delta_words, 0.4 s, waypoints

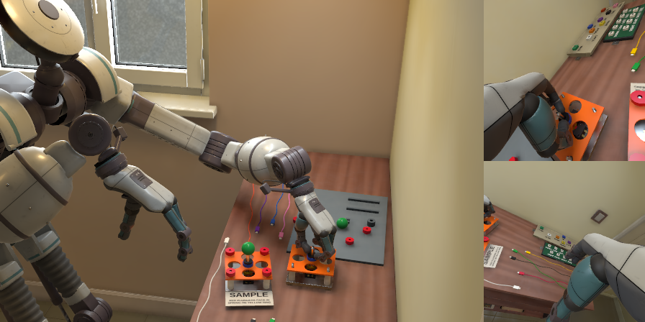R -171 740 1108, 0 100 0, 92 0 -40, 119, tips 21 -14 152, 30 130 154, 6 130 155. L 200 1000 1427, -2 100 -2, -70 0 71, 7, tips 24 -37 132, 27 -75 134, 9 -55 81. Base. Camera 1059, 0 45 89, 100 -1 0

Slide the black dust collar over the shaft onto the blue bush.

R right 1 L up 4 ccw 1 open 1t500501500i500499500m500501501 B500500500
